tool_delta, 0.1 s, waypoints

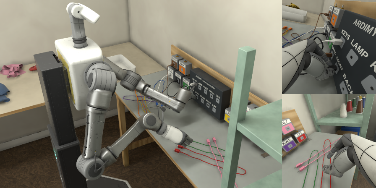R 188 994 1200, 54 71 46, 66 0 -75, 12, tips 15 30 134, 16 71 136, 7 47 80, -11 44 71. L 289 1040 1664, 66 66 37, 51 -2 -86, 0, tips 17 -38 134, 18 -62 136, 7 -48 68, -11 -46 60. Base. Camera 1916, -2 52 86, 100 4 0

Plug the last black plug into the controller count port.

R500500501500500500501t500499500i500500500m500500500r500500500 L503501505500500500499t505462481i508540477m500500500r500500500 B500500500
